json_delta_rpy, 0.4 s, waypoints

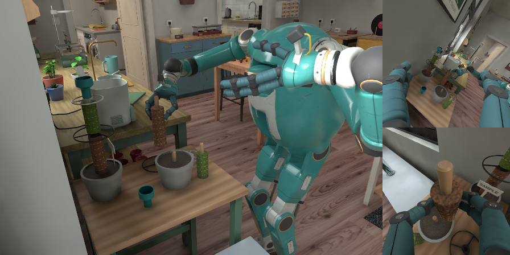R 551 -16 283, 48 66 -58, 81 -59 0, 40, tips 0 -28 145, 12 29 146, -12 29 146. L 456 421 534, 52 -85 -7, -75 -50 44, 126, tips 0 75 145, 12 -74 147, -12 -74 147. Base. Camera 764 943 665, -30 -86 -41, -94 35 -4

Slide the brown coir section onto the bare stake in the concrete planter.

{"right": {"position": {"x": -36.9, "y": 25.2, "z": -9.9}, "rotation": {"roll": 0.0, "pitch": 0.3, "yaw": 3.2}, "grip": 0.20, "thumb": {"thumb_x": 0.0, "thumb_y": 28.4, "thumb_z": -10.9}, "index": {"index_x": 0.0, "index_y": -23.4, "index_z": -7.0}, "middle": {"middle_x": 0.0, "middle_y": -23.4, "middle_z": -7.0}}, "base": {"forward": 0.0, "left": -0.2, "turn_left": 0.0}}
